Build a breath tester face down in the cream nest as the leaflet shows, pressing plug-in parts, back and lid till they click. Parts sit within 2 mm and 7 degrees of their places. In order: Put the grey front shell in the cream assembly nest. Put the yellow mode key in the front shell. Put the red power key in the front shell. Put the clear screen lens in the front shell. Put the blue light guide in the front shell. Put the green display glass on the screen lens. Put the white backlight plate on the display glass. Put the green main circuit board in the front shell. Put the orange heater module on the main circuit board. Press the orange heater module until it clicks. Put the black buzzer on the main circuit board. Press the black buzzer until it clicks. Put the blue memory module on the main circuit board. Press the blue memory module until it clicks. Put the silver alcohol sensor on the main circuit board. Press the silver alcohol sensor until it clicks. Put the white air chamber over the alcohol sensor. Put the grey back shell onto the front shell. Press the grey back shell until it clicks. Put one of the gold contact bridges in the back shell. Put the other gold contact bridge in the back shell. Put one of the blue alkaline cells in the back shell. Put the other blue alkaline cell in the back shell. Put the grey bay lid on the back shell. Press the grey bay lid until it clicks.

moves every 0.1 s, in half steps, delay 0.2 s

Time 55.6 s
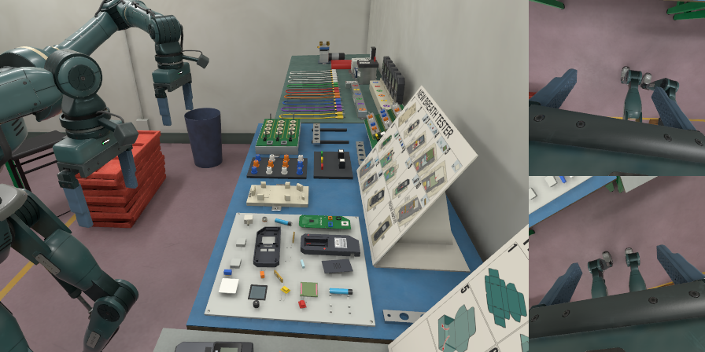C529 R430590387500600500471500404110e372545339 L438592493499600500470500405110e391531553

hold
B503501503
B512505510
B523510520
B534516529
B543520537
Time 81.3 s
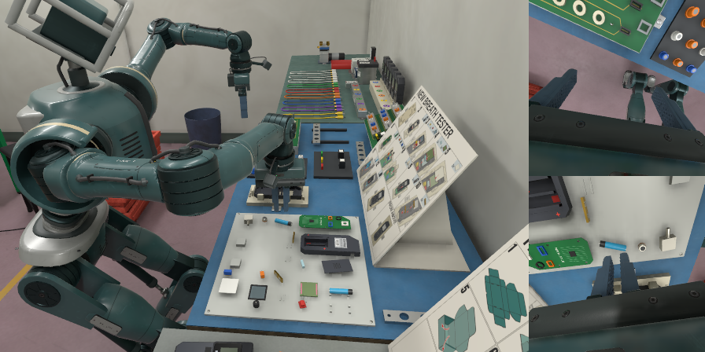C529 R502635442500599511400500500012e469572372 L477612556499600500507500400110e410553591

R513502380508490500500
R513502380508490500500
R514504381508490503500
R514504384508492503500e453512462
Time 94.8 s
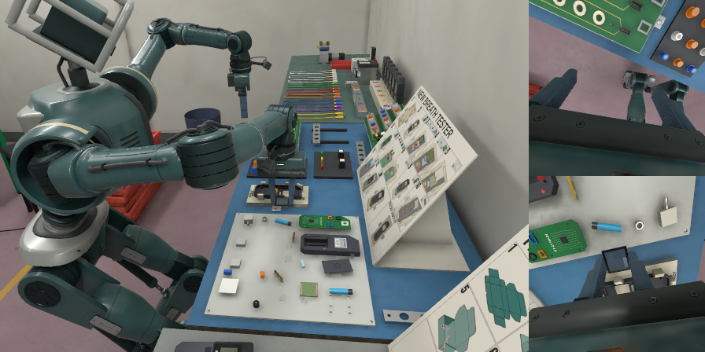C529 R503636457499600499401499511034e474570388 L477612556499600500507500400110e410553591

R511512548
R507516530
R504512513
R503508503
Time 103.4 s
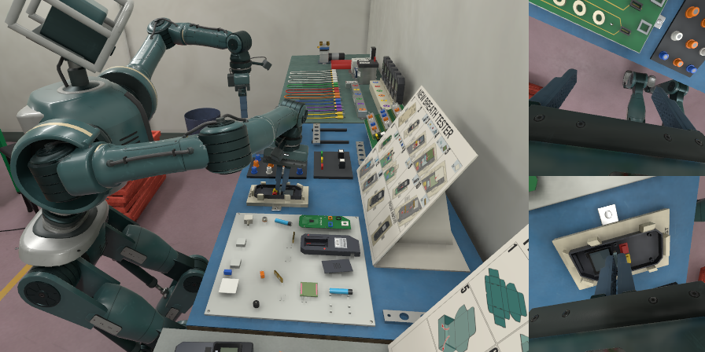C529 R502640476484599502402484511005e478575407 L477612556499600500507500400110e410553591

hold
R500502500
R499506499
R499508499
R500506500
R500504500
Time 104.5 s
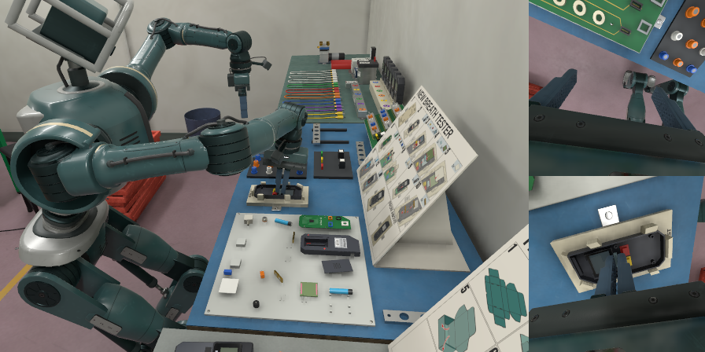C529 R502641476484599502402484511005e478576407 L477612556499600500507500400110e410553591

R500502500500500500505
hold
R500496500
R500490500
R499486499
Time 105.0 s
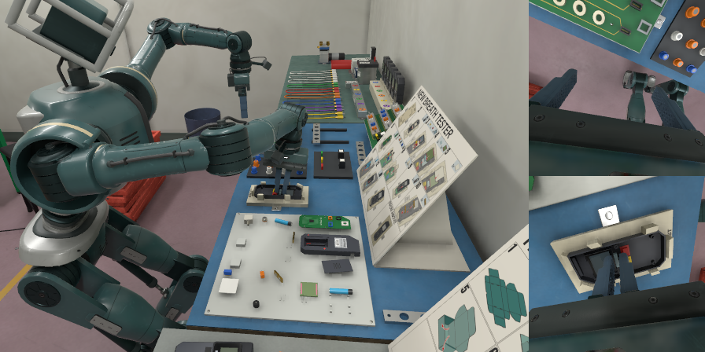C529 R502641476484599502402484511010e478576407 L477612556499600500507500400110e410553591

R499484496
R500486494
hold
hold
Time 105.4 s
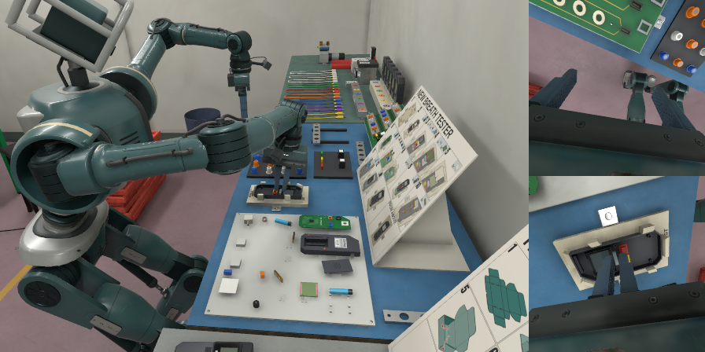C529 R502639475484599502402484511009e478575407 L477612556499600500507500400110e410553591

R500500500
hold
R500494492500500500534
R501486476499500499500
R507482453
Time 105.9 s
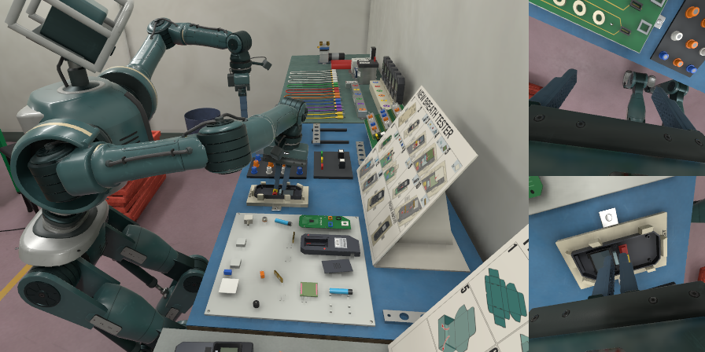C529 R502638475484599502402484511009e478574406 L477612556499600500507500400110e410553591

R510484431499500496500
R512488407497500494500
R513492388497500494500
R514494378497500494500
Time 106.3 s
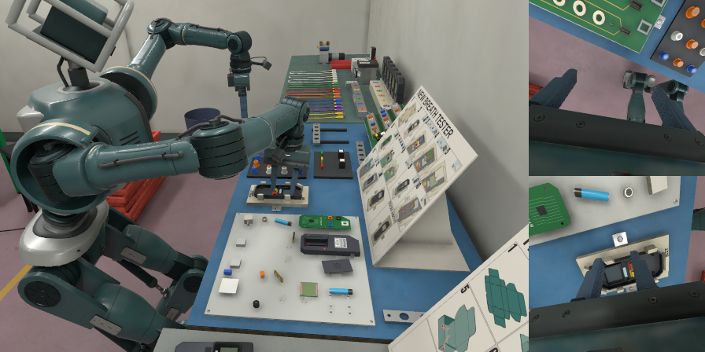C529 R503634462487599501401487511043e477572397 L477612556499600500507500400110e410553591

R516496374497498494500e465492408
R516498374496498496500e459494414
R516500374496500496500e456502419
R516504377496500496500e452506424
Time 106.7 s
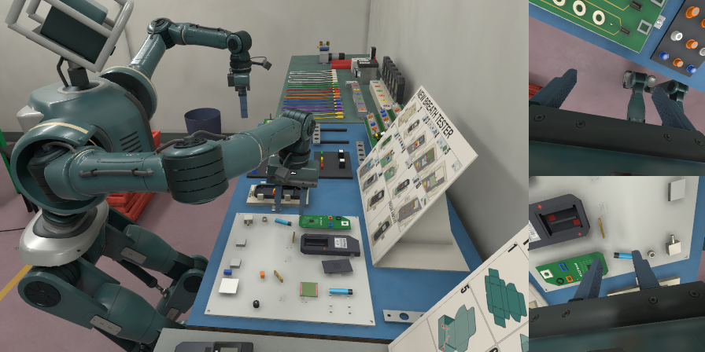C529 R507633435492600499401492510043e470570376 L477612556499600500507500400110e410553591

R516506377497498494500e452506432
R514508384497498494500
R513510394497500494500
R512512410496500496500
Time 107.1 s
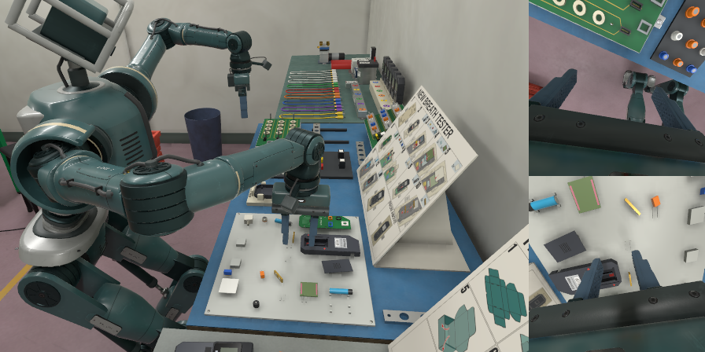C529 R511634408496600497401496510043e460571359 L477612556499600500507500400110e410553591

R510516425496500496500
R507518448
R504522470499500499500
R503518486
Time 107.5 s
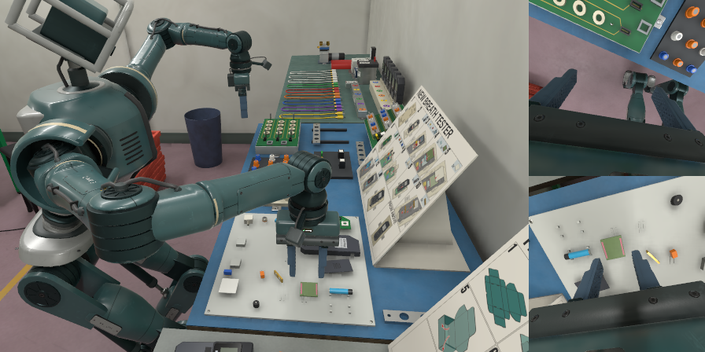C529 R513637389499600495400500510043e452574350 L477612556499600500507500400110e410553591

R501508496
R500502500
hold
hold
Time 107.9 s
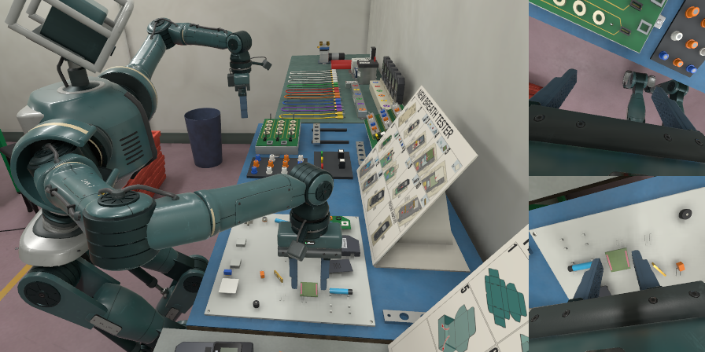C529 R514640386500600494400500510043e450576349 L477612556499600500507500400110e410553591

R500512508507502501500
R501522516514502506500
R501522510
R501516504
R499510501
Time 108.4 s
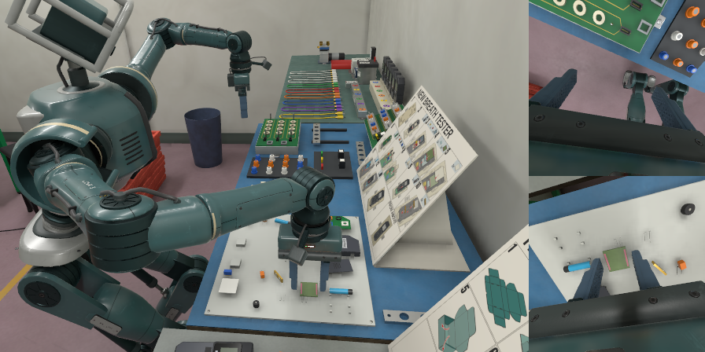C529 R513642388498600500401498510043e451577349 L477612556499600500507500400110e410553591

R500506500
hold
hold
R500504500500500500489
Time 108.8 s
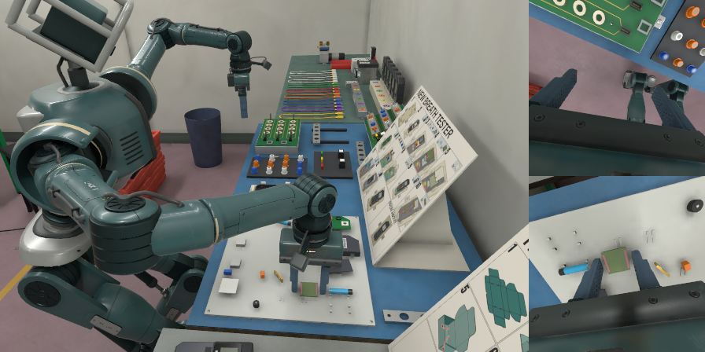C529 R514645389497600501401497510043e451578349 L477612556499600500507500400110e410553591

hold
hold
hold
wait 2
R497484503
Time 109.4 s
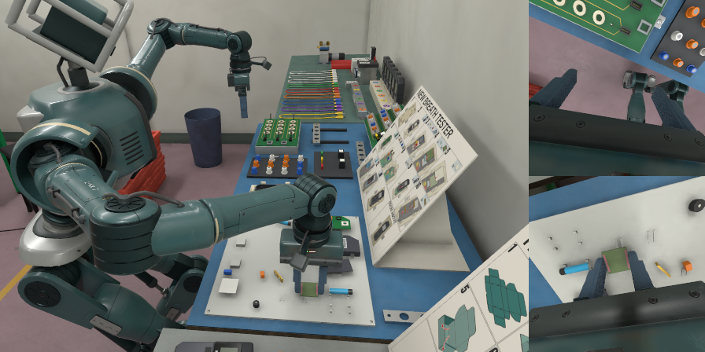C529 R514645389498600500401498510034e451578349 L477612556499600500507500400110e410553591

R497468511
R498462541500500503500e514476517
R496470572501500504500
R494476599
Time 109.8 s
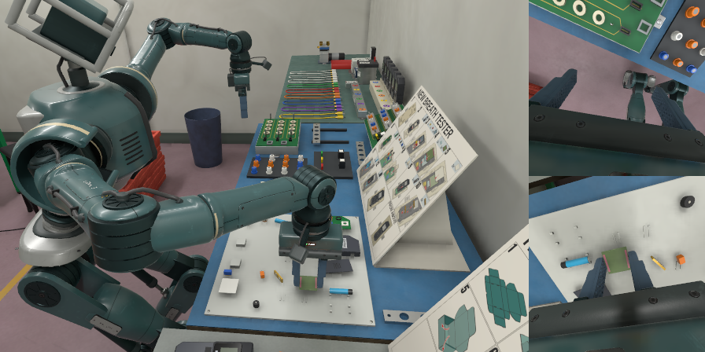C529 R513640391497600501401497511034e451577349 L477612555499600500507500400110e410553591

R493484615500500503500
R491490622501500504500
R491494624501500504500
R491496624e548490579
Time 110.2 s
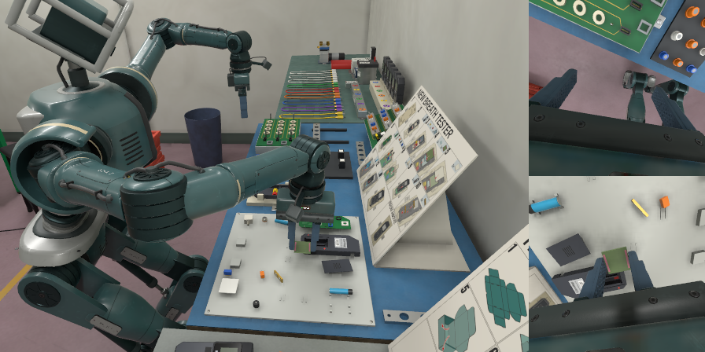C529 R512636413494600501401494510034e460573358 L477612556499600500507500400110e410553591

R491498624500500503500e544490586
R491498624e539496591
R491500622500500503500e534504593
R493502615501500504500e527504595
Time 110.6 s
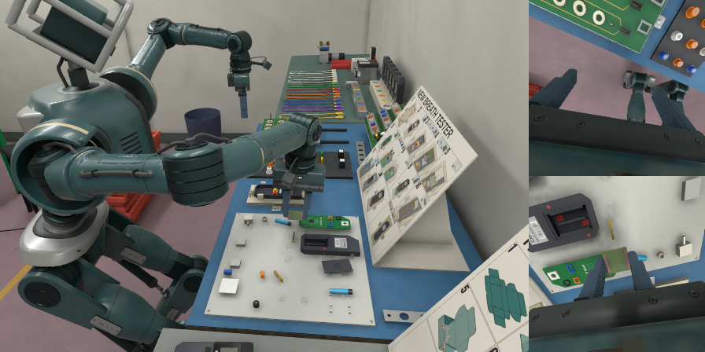C529 R510635441492600501401492510034e470571376 L477612556499600500507500400110e410553591

R493504603
R494506588501500501500
R496508572
R498512549501500501500
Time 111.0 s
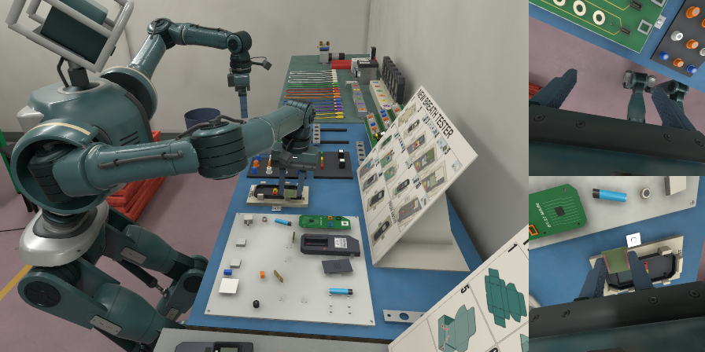C529 R508636465489599501401489510034e477572397 L477612556499600500507500400110e410553591

R499516530
R499512513
R500506503
R500504500
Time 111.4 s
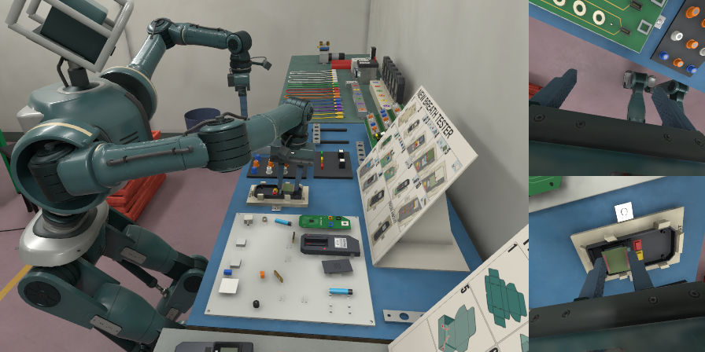C529 R507639475488599501401488510034e478575408 L477612556499600500507500400110e410553591

hold
hold
hold
R501502499501500499500
R501506499
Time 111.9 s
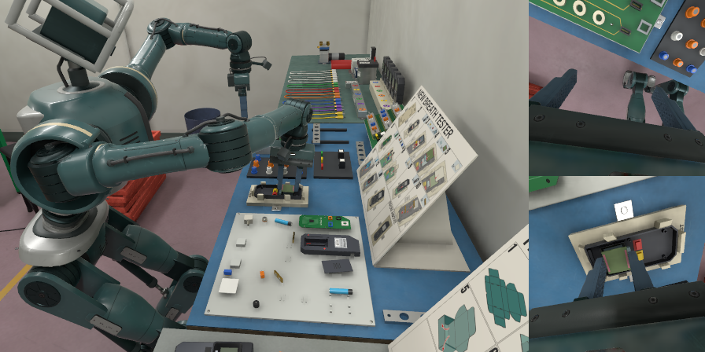C529 R507639475488599502401488510034e478575408 L477612556499600500507500400110e410553591

R501510499
R500510500
R500508500
hold
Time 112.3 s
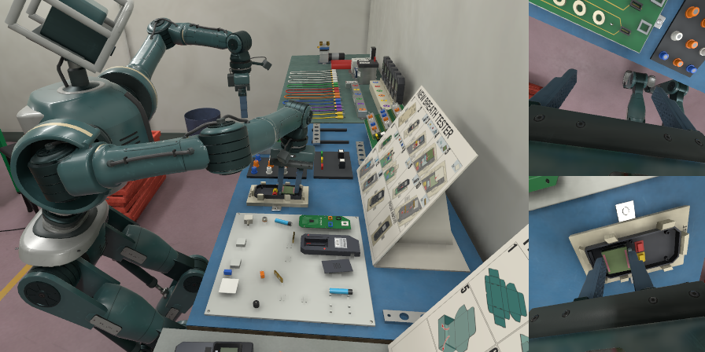C529 R507641475489599502401489510034e478576408 L477612556499600500507500400110e410553591

R500502500
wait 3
R500500500500500500506
hold
hold
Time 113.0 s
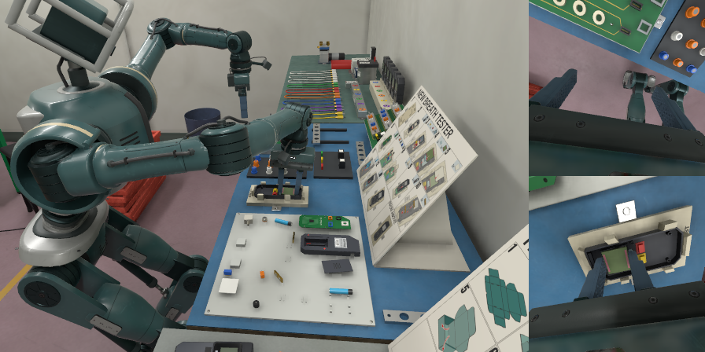C529 R507642475489599502401489510034e478576408 L477612556499600500507500400110e410553591

hold
R500498500
R500492500
R500486497
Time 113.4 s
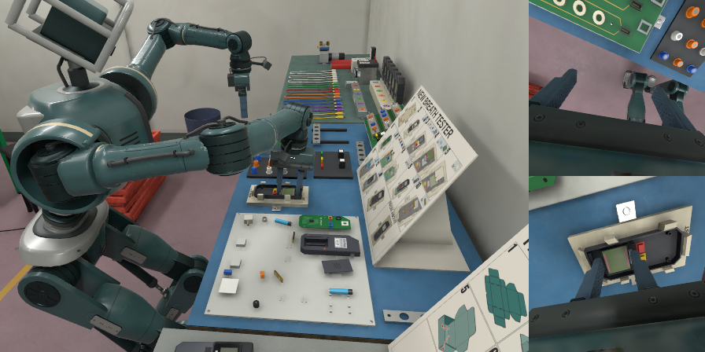C529 R507642475489599502401489510040e478576408 L477612556499600500507500400110e410553591

R500484494
R500488494
hold
hold
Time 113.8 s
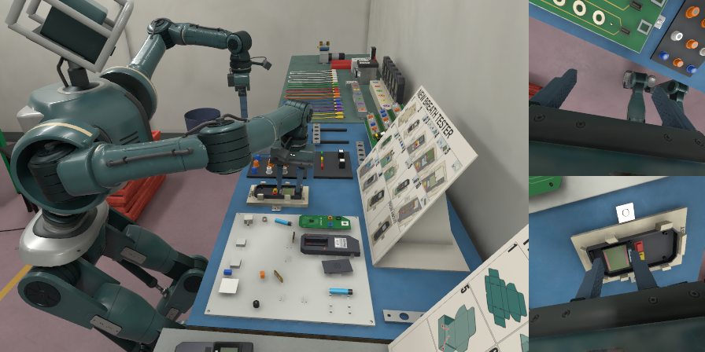C529 R507639474489599502401489510040e478575407 L477612556499600500507500400110e410553591

hold
R493492487500500500503
R489482472500500497500
R483480452
R475486435500500497500
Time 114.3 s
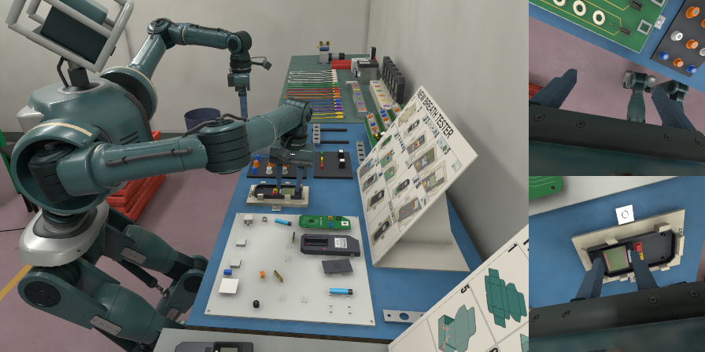C529 R506638473489599502401489510042e478574405 L477612556499600500507500400110e410553591

R466490415
R462492402499500499500e469480398
R458494395497500497500
R458496392497500497500
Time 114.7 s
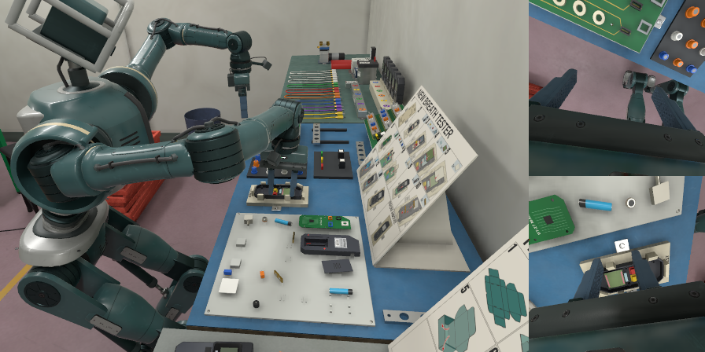C529 R501634459492600502401491510043e475571389 L477612556499600500507500400110e410553591

R458498392
R458500390499500499500
R458502390
R458502392497500497500
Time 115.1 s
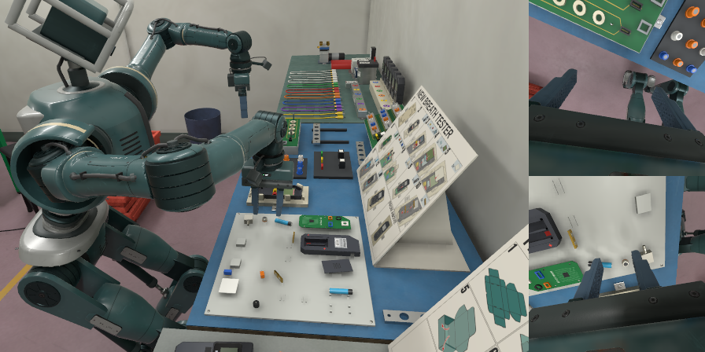C529 R492633436494600502401494510043e464569366 L477612556499600500507500400110e410553591

R458504395499500496500e411514419
R459506397
R463508407499502499500
R468510419497502497500
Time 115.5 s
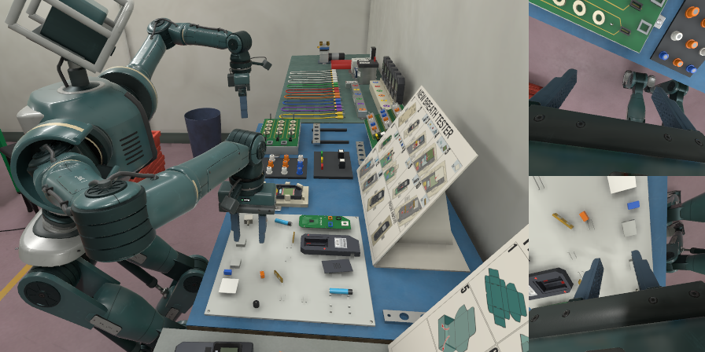C529 R483634412497600501401497510043e446572346 L477612556499600500507500400110e410553591

R476512433
R482512448499500499500
R486516466
R493518482
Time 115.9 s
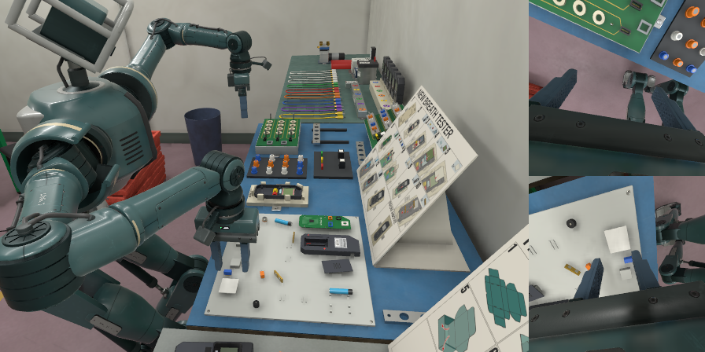C529 R476636394499600500401499511043e428578335 L477612556499600500507500400110e410553591

R499512493
R500504497
hold
hold
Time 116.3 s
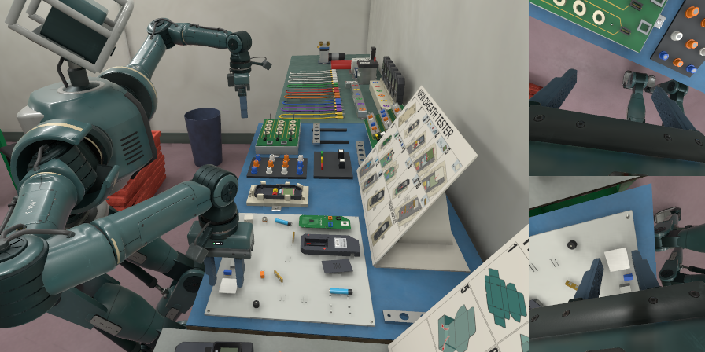C529 R474639388499600500401499511043e423581333 L477612556499600500507500400110e410553591

R501510510
R503518517
R501518513
R500512503
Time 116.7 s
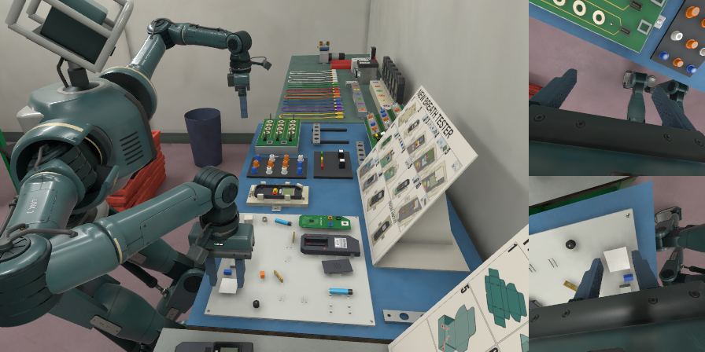C529 R474640390500600500401500511043e423581333 L477612556499600500507500400110e410553591

R500508500
hold
R500502500
hold
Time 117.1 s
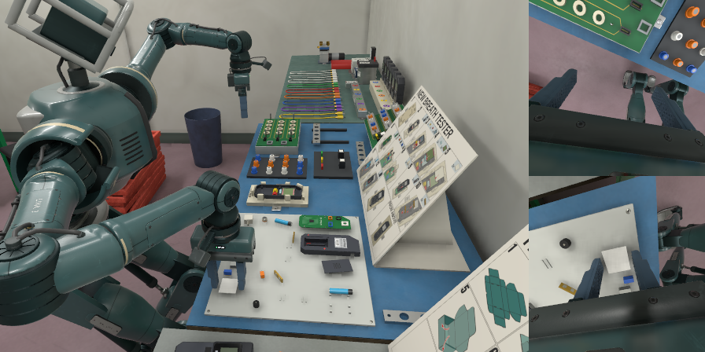C529 R474643391499600500401499511043e425581334 L477612556499600500507500400110e410553591

hold
hold
R500500500500500500489
hold
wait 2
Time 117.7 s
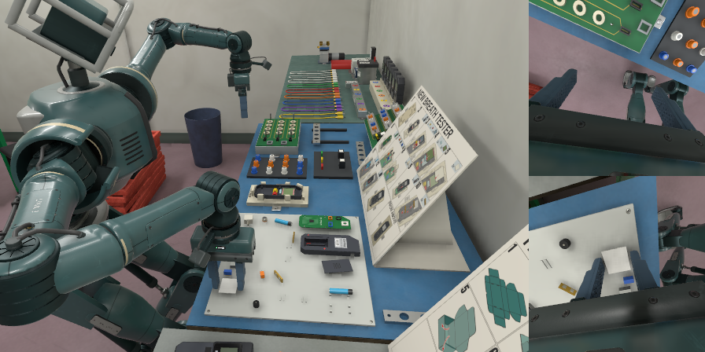C529 R474643391500600500401499511035e425581334 L477612556499600500507500400110e410553591

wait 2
R500482500
R503466508
R517468542e544472518
R532478578
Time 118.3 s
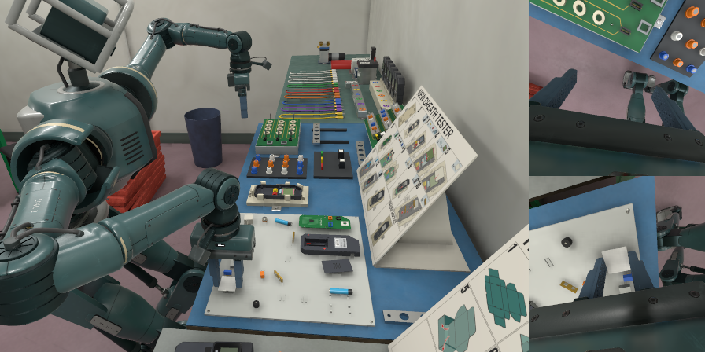C529 R474640391500600500401500511034e425581334 L477612556499600500507500400110e410553591

R542486602500500503500
R545490613
R546494617500500503500
R546496620500500503500e597476598
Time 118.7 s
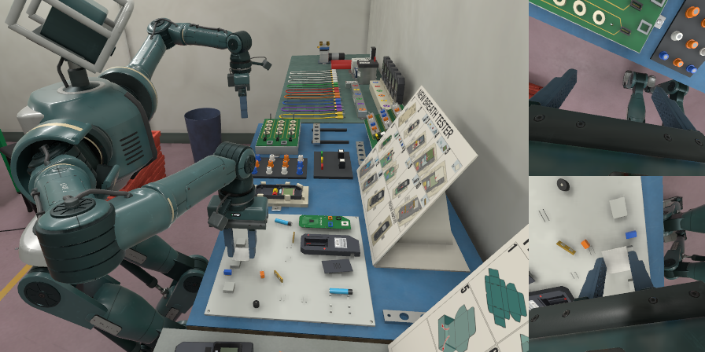C529 R482636409498600500401498511034e441574342 L477612556499600500507500400110e410553591

R546498620e585480605
R548498619501500501500
R548500619
R548502616501500501500
